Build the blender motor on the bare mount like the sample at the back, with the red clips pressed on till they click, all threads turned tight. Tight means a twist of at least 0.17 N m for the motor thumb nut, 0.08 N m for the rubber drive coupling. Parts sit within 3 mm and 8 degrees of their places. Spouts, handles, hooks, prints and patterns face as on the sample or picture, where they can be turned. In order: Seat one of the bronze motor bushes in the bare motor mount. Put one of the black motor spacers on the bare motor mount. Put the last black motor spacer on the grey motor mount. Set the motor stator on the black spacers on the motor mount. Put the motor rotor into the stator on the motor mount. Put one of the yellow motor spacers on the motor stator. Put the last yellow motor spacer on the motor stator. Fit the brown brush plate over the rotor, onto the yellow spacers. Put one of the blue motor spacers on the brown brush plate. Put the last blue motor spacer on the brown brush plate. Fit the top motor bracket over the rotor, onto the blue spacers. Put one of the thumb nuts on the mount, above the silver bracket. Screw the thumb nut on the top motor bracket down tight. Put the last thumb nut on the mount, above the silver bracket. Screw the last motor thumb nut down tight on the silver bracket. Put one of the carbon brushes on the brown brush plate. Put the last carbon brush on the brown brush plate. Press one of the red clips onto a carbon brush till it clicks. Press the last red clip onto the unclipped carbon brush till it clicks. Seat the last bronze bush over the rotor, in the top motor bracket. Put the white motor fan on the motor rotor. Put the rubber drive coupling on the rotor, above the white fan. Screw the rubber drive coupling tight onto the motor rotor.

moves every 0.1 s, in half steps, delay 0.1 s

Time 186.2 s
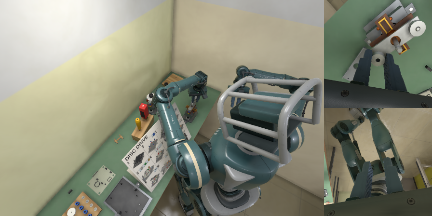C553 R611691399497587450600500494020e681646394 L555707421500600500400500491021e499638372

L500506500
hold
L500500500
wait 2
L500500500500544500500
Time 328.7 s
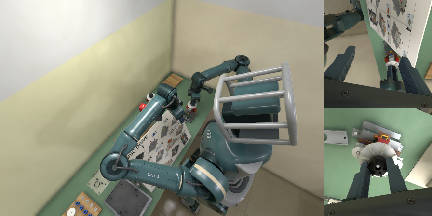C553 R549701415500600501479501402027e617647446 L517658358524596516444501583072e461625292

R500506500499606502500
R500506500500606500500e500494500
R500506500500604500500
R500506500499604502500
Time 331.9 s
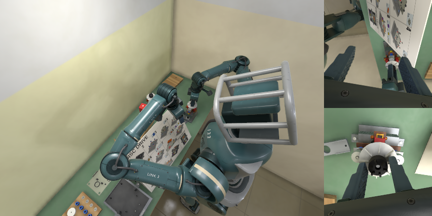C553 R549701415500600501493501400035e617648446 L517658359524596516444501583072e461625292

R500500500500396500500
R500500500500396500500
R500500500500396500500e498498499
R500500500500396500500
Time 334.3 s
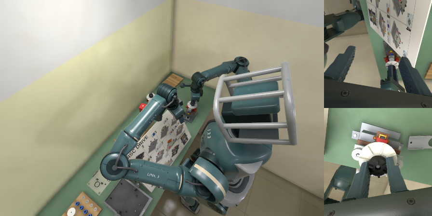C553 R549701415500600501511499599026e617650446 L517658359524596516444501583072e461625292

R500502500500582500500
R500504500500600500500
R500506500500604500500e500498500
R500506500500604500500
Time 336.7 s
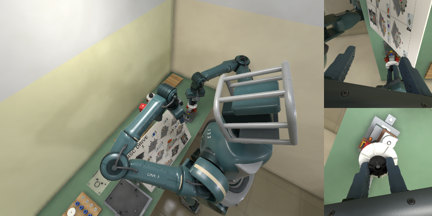C553 R549701415500600501400500502026e617647446 L517658358524596516444501583072e461625292

R500504500500604500500e498494499
R500504500500604500500
R500504500500598500500
R500504500500562500500
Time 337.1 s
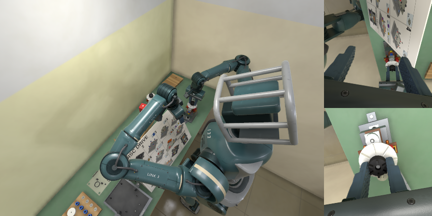C553 R549701415500600501429500570026e617647446 L517658358524596516444501583072e461625292

R500504500500522500500
hold
hold
R500504500500498500510
R500504500500498500509
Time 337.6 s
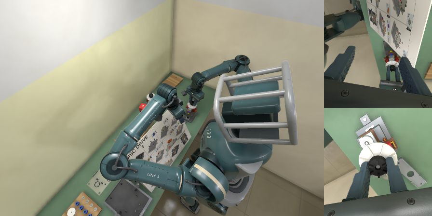C553 R549701415500600501436499577026e617647446 L517658358524596516444501583072e461625292

hold
R500500500500500500500
R500500500500476500500
R500498500500434500500
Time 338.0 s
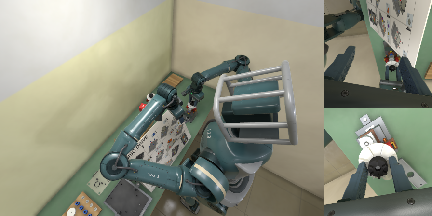C553 R549702415500600501435500576035e617647446 L517658358524596516444501583072e461625292

R500498500500406500500e498496499
R500498500500398500500
R500498500500396500500
R502498501500396500500
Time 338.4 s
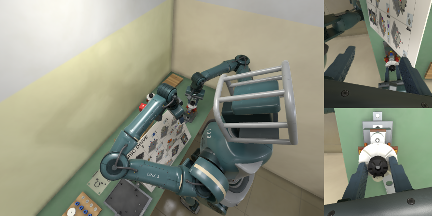C553 R549701415500600501401500517035e617647446 L517658358524596516444501583072e461625292

R502500501500396500500
R500500500500396500500e498496499
R498500499500396500500
R498500499500396500500
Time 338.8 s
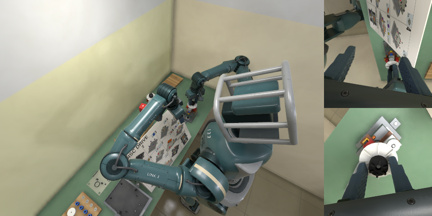C553 R549701415500600501418501442035e617647446 L517658359524596516444501583072e461625292

R500500500500396500500
R500500500500396500500
R500500500500396500500e500500500
R500500500500396500500
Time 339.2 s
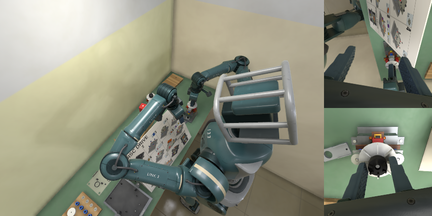C553 R549701415500600501483501401035e617648446 L517658359524596516444501583072e461625292

R499500502500396500500
R500502500500396500500
R500500500500396500500e504496500
R502500501500396500500
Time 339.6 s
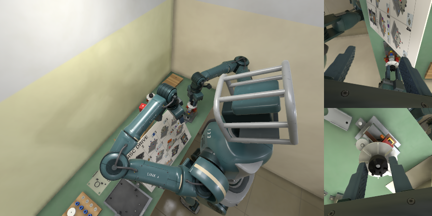C553 R549702415500600501558500418035e617648446 L517658359524596516444501583072e461625292

R500500500500396500500
R500500500500396500500
R500500500500418500500
R500500500500460500500
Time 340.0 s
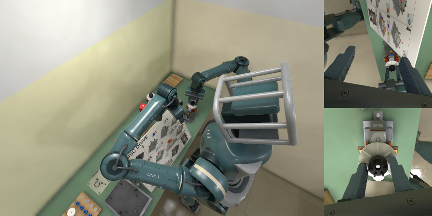C553 R549701415500600501598500481035e617649446 L517658359524596516444501583072e461625292

hold
hold
R500500500500500500464
hold
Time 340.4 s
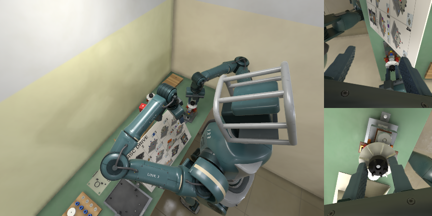C553 R549701415500600501600500491035e617649446 L517658359524596516444501583072e461625292

hold
hold
R500500500500508500500
R500502500500542500500
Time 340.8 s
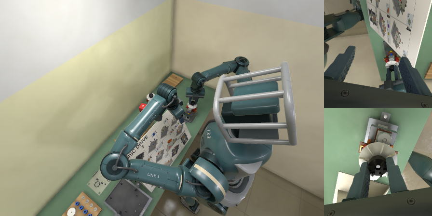C553 R549701415500600501599500485027e617649446 L517658359524596516444501583072e461625292

R500504500500578500500e500494500
R500506500500594500500
R500508500500598500500
R500508500498598499500
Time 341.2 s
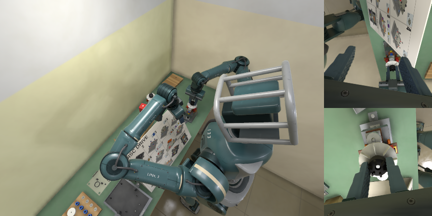C553 R549701415500600501572501431026e617649446 L517658358524596516444501583072e461625292

R500508500497598501500
R500508500499598502500e501496498
R500508500500598500500e500496500
R500508500500598500500e500496500
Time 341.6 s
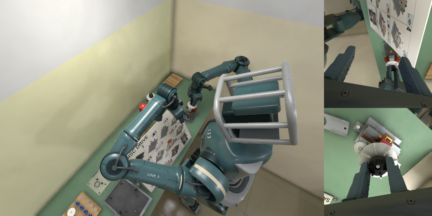C553 R549701415500600501507501400026e617648446 L517658358524596516444500583072e461625292

R500508500499598502500
R500508500499598502500
R500508500499598502500
R500508500500598500500
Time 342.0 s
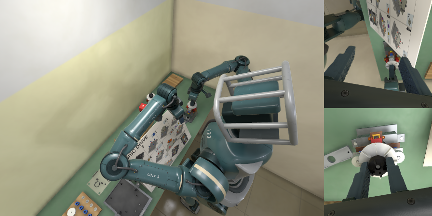C553 R549701415500600501439501421027e617648446 L517658358524596516444501583072e461625292

R500506500500598500500
R500506500499600502500e503496499
R500506500499592502500
R500506500500558500500
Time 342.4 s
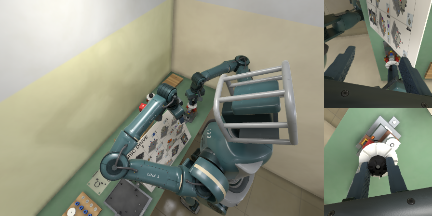C553 R549702415500600501402500481027e617647446 L517658358524596516444500583072e461625292

hold
hold
hold
R500510500499508502500
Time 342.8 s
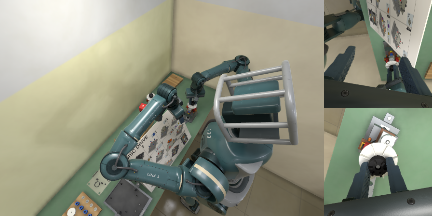C553 R549702415500600501401501490026e617647446 L517658358524596516444501583072e461625292

R502514501499516502500
R503518499500522500500
R504522500500526500500
R507526500498528499500
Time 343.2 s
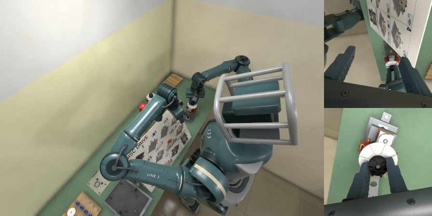C553 R549702415499600502400499505027e618647446 L517658358524596516444500583072e461625292

R508530498498528499500
R508530498499532497500
R508530498498536496500
R506530497496536495500
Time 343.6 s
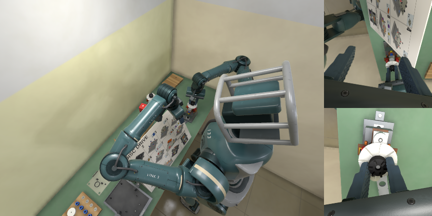C553 R549702415498600502404498529027e618648446 L517658358524596516444500583072e461625292

R506530497498538496500
R508530495497538498500e503504499
R508530495497538498500
R508530495498538496500
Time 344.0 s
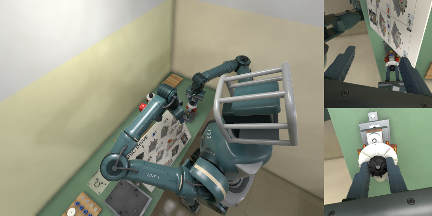C553 R549702415498600502416497554027e618647446 L517658358524596516444500583072e461625292

R506528494496536495500
R506528494495536497500
R506528494497536498500
R506528494497522498500
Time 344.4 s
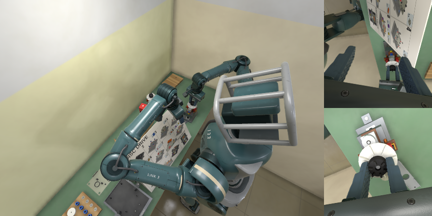C553 R549702415499600502433498575027e618647446 L517658358524596516444500583072e461625292

hold
R506528494497502498500
hold
hold
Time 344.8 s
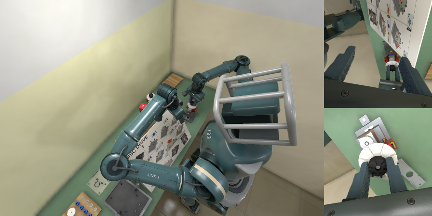C553 R549702415499600502436497577027e618647446 L517658358524596516444500583072e461625292

R505520496
R504512498
R502506497
R502502497
hold
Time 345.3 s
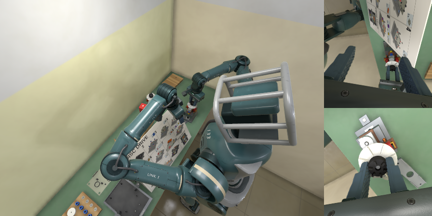C553 R549702415499600502436498577027e618647446 L517658359524596516444501583072e461625292

hold
R502500497497498498513
hold
hold
R500502500
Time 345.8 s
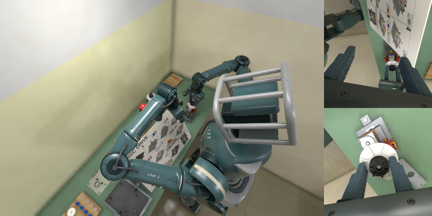C553 R549702414500600501436499577040e618647446 L517658358524596516444501583072e461625292

R500496500
R500486500
R501468498
R504448498500496500500
